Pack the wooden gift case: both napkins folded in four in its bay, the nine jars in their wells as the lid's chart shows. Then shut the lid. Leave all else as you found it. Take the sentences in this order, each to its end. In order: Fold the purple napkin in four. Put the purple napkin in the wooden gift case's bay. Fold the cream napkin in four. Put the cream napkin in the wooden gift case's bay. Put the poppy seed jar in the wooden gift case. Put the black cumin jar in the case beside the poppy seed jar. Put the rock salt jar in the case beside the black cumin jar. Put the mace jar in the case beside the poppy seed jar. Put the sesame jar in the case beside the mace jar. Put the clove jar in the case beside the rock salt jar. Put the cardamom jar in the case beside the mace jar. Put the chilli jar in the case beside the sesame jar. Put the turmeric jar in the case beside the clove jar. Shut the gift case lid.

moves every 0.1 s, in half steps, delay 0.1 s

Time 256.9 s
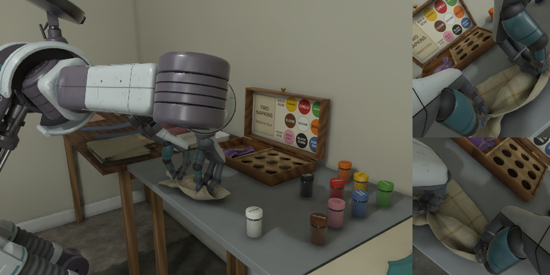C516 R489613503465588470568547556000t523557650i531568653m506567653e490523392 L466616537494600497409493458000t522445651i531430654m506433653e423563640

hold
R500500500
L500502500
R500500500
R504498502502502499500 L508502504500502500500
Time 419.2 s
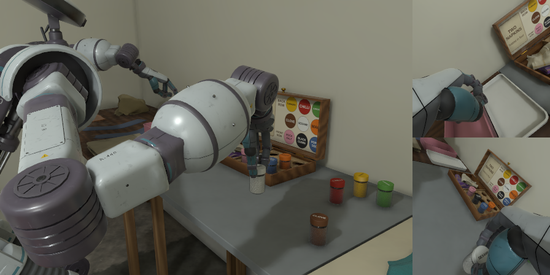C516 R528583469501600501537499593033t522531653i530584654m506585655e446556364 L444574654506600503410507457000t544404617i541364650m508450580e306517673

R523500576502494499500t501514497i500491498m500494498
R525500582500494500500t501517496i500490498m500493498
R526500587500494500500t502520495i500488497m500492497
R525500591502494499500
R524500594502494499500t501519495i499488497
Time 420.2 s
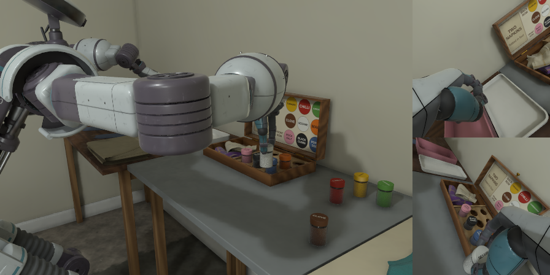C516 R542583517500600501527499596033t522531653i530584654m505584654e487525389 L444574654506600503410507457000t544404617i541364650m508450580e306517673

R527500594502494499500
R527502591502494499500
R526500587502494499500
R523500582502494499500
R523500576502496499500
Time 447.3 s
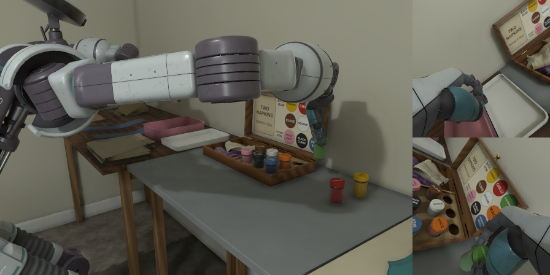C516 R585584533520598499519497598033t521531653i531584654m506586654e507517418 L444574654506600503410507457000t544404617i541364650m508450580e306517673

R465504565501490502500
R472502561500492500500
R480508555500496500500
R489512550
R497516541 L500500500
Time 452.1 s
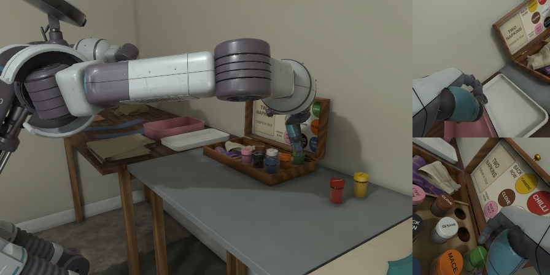C516 R577601556519598500513497599052t521521653i530594654m506594654e515519433 L444574654506600503410507457000t544404617i541364650m508450580e306517673

R494454479
R491470461500502500500
R495484443500504500500i500501500m500501500
R499494432t500499500
R507498420500504500500
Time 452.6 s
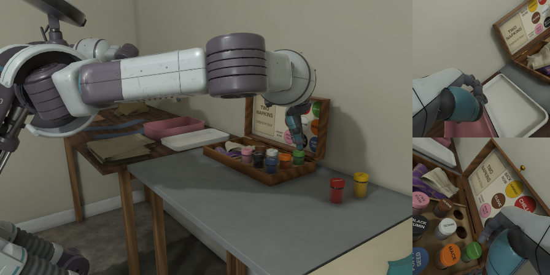C516 R576593547520598500514497599054t521521653i530595654m506596654e511517426 L444574654507600503410507457000t544404617i541364650m508450580e306517673

R512500413498506501500t500499500i500501500m500501500
R515500411498506501500
R516500412e468524441
R519500415500504500500
R522502416500506500500t500499500
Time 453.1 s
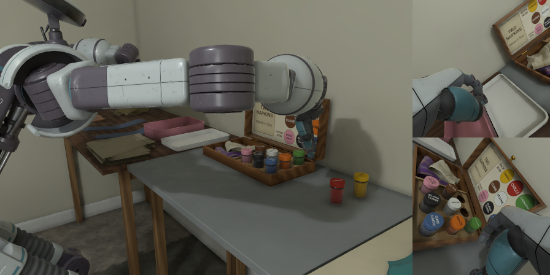C516 R579593524520598499518497598056t521520653i530596654m506597654e503521409 L444574654507600503410507457000t544404617i541364650m508450580e306517673

R525500413
R526500412498504501500
R526500417498504501500
R525502426500504500500
R521504440500504500500
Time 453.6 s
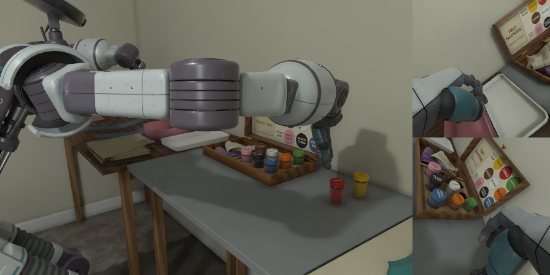C516 R586593500519598499522497597057t521519653i530596654m506597654e494525396 L444574654507600503410507457000t544404617i541364650m508450580e306517673

R518508452500506500500
R512522470
R509536482
R505548491
R502550496
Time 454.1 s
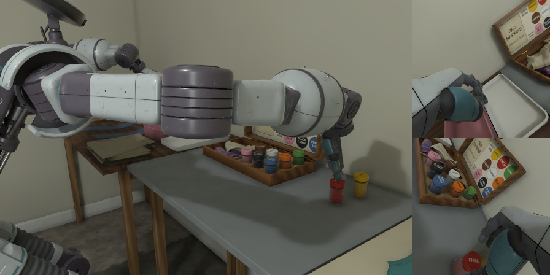C516 R589600492519598498525497597057t521519653i530596654m506597654e492527394 L444574654507600503410507457000t544404617i541364650m508450580e306517673

R500540500
R500528500
R500516500
R500506500
hold
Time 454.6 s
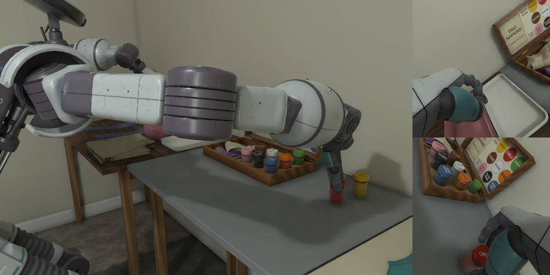C516 R589607492519598498525497597057t521519653i530596654m506597654e493528395 L444574654506600503410507457000t544404617i541364650m508450580e306517673

hold
Rt500504500i500497500m500497500
Rt500507500i500493500m500493500
Rt500510500i500491500m500490500
Rt500511500i500490500m500489500
Rt501502500i500499500m500499500
Rt501510498i500494499m500497499
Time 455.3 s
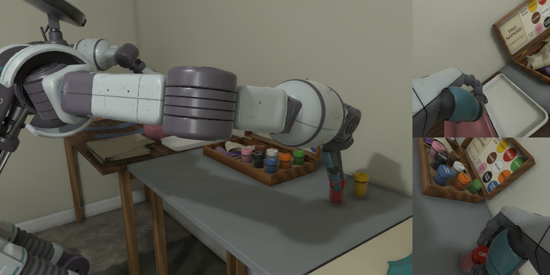C516 R589607492519598498525497597037t521529654i530587655m506586655e493528395 L444574654506600503410507457000t544404617i541364650m508450580e306517673

Rt502521494i500487496m500494497
Rt502528492i500481495m501491497
Rt502526492m501491497
Rt501521495i499485497
Rt501518495i499487497m500492498
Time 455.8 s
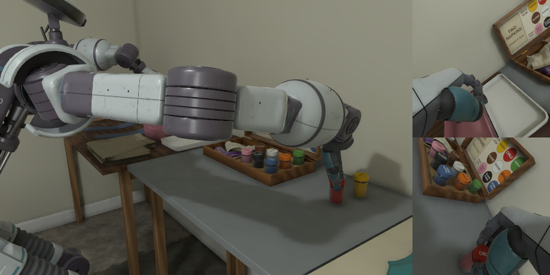C516 R589607492519598498525497597033t521532653i530585654m506586654e493528395 L444574654506600503410507457000t544404617i541364650m508450580e306517673

Rm500493498
Rt502518496i499488497
R500494500t501517496
R500486500t501516496i500489497
R498470501m501494498
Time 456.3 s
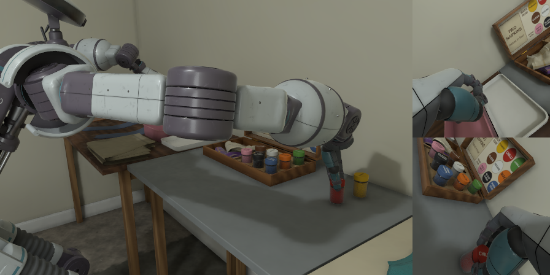C516 R589606492519598498525497597033t521531653i530585654m506585654e493528395 L444574654506600503410507457000t544404617i541364650m508450580e306517673

R498454504
R496438508498498501500
R494428512t502520495i499487497m500493498e499496496
R493432516500498500500t502523494i499485496m500492498
R493446516t502524494i499484496
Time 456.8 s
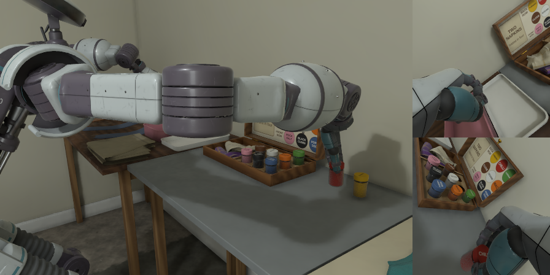C516 R588590495519598498524497597033t521532653i530585654m506585654e492526394 L444574654506600503410507457000t544404617i541364650m508450580e306517673

R490462523500498500500
R488478533t502523494i499485496
R484492544500496500500
R480496558500494500500t502521494i499486496
R477496570500494500500
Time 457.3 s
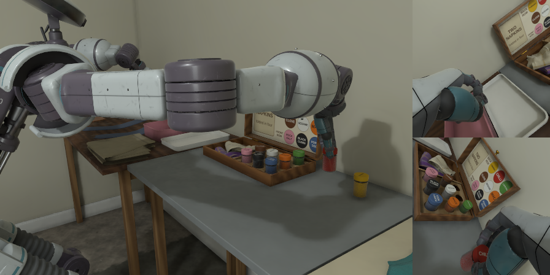C516 R584585504519598499521497598033t521532653i530585654m506585654e495524397 L444574654506600503410507457000t544404617i541364650m508450580e306517673

R475496580500496500500t502520495m501493498
R472496587500496500500t501513497i500491498m500495499
R472498589500494500500
R472498589e532488549
R472500587503496500500m501495498
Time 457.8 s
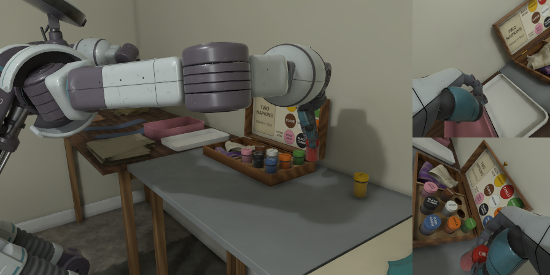C516 R577584527519598499517498599033t521531653i530585654m505586655e502519409 L444574654506600503410507457000t544404617i541364650m508450580e306517673

R474500583503496500500
R476500581500496500500
R476500584t501515496i499490497
R477502586500498500500t501514497i499491498
R480502580
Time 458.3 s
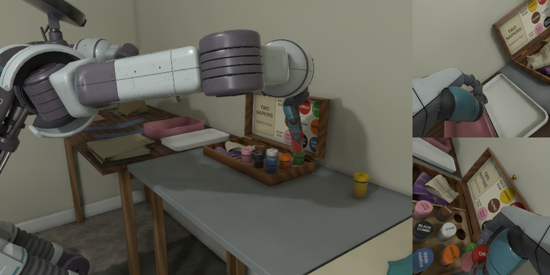C516 R571584547519598499514498599034t521531653i530585654m506585654e508515420 L444574654506600503410507457000t544404617i541364650m508450580e306517673

R484502572502496499500t501515497i499490498e520492550
R489504563t501516496i499489497m500494498e519496549
R493506555t501515496m500495498e517496546
R497508547i500490498e513496538
R497514538
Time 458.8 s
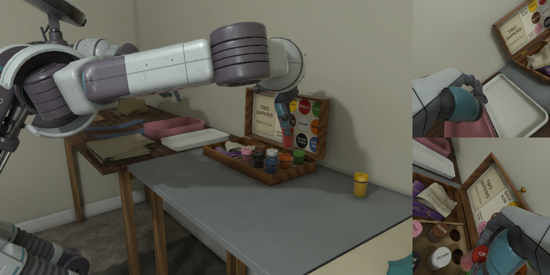C516 R568585564519598500512497599033t521531653i530585654m505585654e514512434 L444574654506600503410507457000t544404617i541364650m508450580e306517673

R501520527
R502530519t501516496i499489497
R502536512
R501536507
R501534504
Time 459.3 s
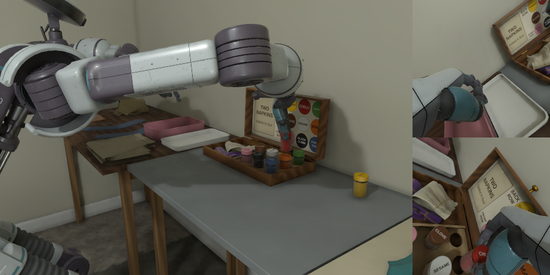C516 R568592570519598500512497599033t521531653i530585654m505585654e516513441 L444574654506600503410507457000t544404617i541364650m508450580e306516673

R500528503
R500518500
hold
hold
hold
R500502500
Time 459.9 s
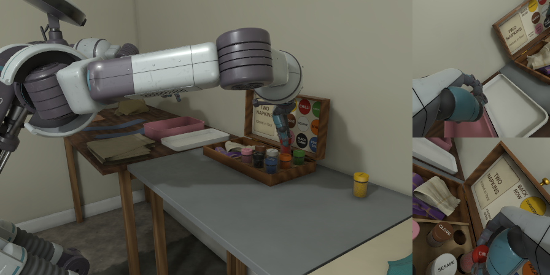C516 R569597571519598501512497599033t521531653i530585654m505585654e517515443 L444574654506600503410507457000t544404617i541364650m508450580e306516673

R497508500
R497514500
R500518500
R500520500
R499522498
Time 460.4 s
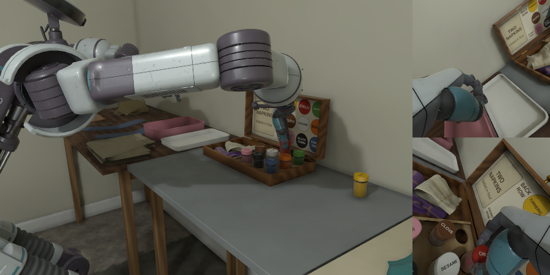C516 R568600571519598501512497599033t521531653i530585654m505585654e517516443 L444574654506600503410507457000t544404617i541364650m508450580e306516673

R499522498
R500518500
R501514502
R500510500
hold
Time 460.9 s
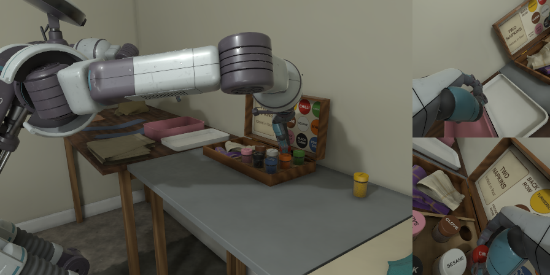C516 R568605571519598501513497599033t521531653i530585654m505585654e518517444 L444574654506600503410507457000t544404617i541364650m508450580e306516673

Rt500518496i500488497m501494499
Rt501521494i500486496m501493498
Rt501523494i500484496m501492498
Rt501519495i500488497m500493498
Rt500506499i500496499m500498499
Rt500499500i499501500m500501500
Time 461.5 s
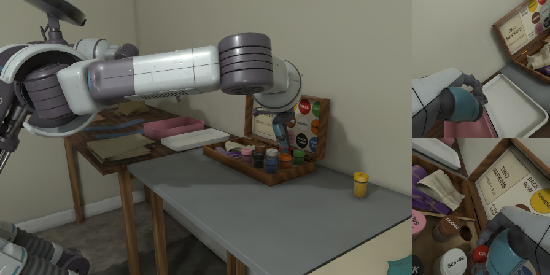C516 R568605570520598501513497599033t520531653i531584654m506586654e518517444 L444574654506600503410507457000t544404617i541364650m508450580e306516673

hold
Rt500499500i500501500m500501500
Ri500501500m500501500
Rt501497500i500503500m500503500
Rt501493500i500507500m500507500
Rt501493500
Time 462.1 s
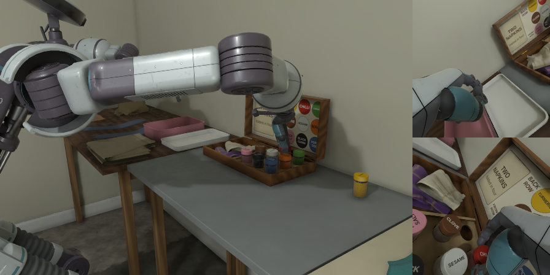C516 R568606570519598501512497599041t521527653i530588654m506589654e518517444 L444574654506600503410507457000t544404617i541364650m508450580e306516673

hold
Ri500502500
hold
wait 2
R501486502
R500472500e498494494
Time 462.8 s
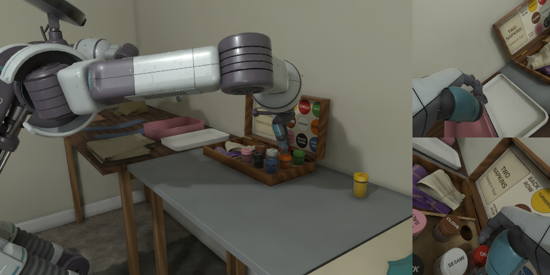C516 R568605570519598501512497599052t521522653i530594654m505595654e518517444 L444574654506600503410507457000t544404617i541364650m508450580e306516673

R499456498e496492488
R497450493t500499500i500501500m500501500
R495456478
R497470461500502500500i500501500m500501500
R504486445498504501500t500499500
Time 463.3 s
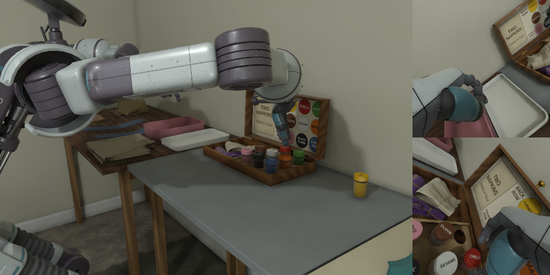C516 R568594566520598501513497599054t521521653i530595654m505595654e515514438 L444574654507600503410507457000t544404617i541364650m508450580e306517673

R510494433498506501500i500501500m500501500
R516498425501506502500
R524498419t500499500i500501500
R531500418500504500500
R537500421498506501500e479516452
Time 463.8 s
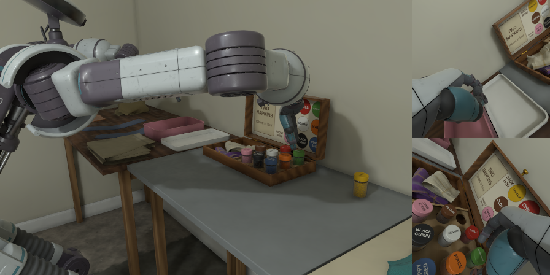C516 R572593549519598500517496599055t521520653i530596654m505596654e511516425 L444574654507600503410507457000t544404617i541364650m508450580e306517673

R545500425498506501500e482520458
R553500429
R559500429499504498500
R563502428t500499500i500501500m500501500
R565500427500506500500
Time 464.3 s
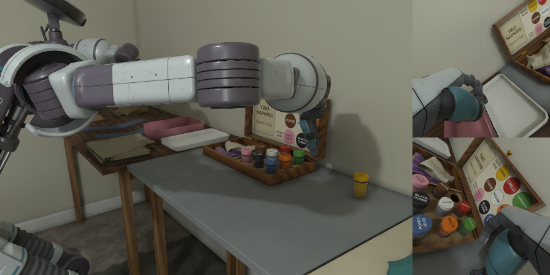C516 R587593527519598499521497598056t521520653i530596654m505597654e506520414 L444574654507600503410507457000t544404617i541364650m508450580e306517673

R567500427
R565502432500504500500
R562502434499504498500
R556502442499506498500
R549500450e503514500
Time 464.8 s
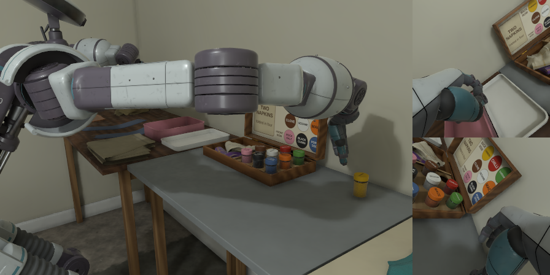C516 R602594511519598498525497597057t521519653i530597654m505597654e505522412 L444574654507600503410507457000t544404617i541364650m508450580e306517673

R540502460499504498500e501512502
R530508468500506500500
R522520480
R514536486
R507548492
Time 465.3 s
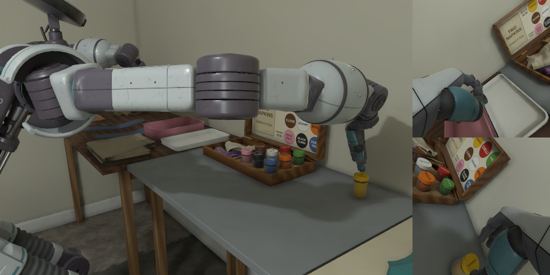C516 R611598502519598498528497596057t521519653i530597654m505597654e506525413 L444574654507600503410507457000t544404617i541364650m508450580e306517673

R503548497499500498500
R500542500
R500528500
R500514500
hold
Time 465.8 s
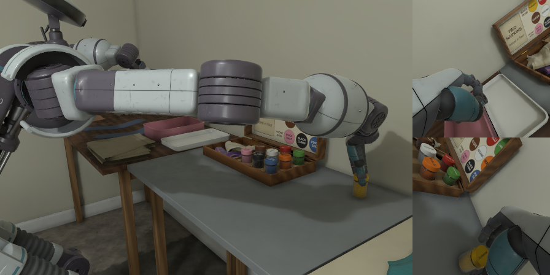C516 R611607502519598497528497596057t521519653i530597654m505597654e507528415 L444574654506600503410507457000t544404617i541364650m508450580e306517673

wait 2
Rt500504500i500497500m500497500
Rt500507500i500494500m500493500
Rt500510500i500491500m500490500
Rt500511500i500489500m500489500
Rt500508500i500491500m500495500
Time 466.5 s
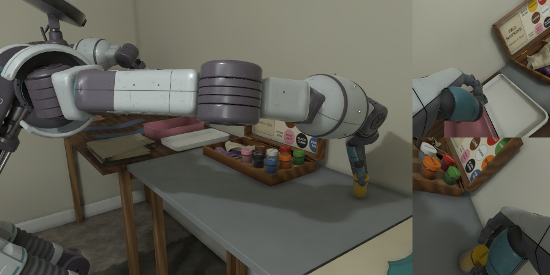C516 R611607502519598497528497596041t521527653i530589654m505589654e507528415 L444574654506600503410507457000t544404617i541364650m508450580e306517673

Rt500497500i500500501m500495500
Rt501507498i500495499m501497499
Rt502520495i499488497m501494498
Rt502525493i499486495m500494497
Rt502523494i499486496m500493497
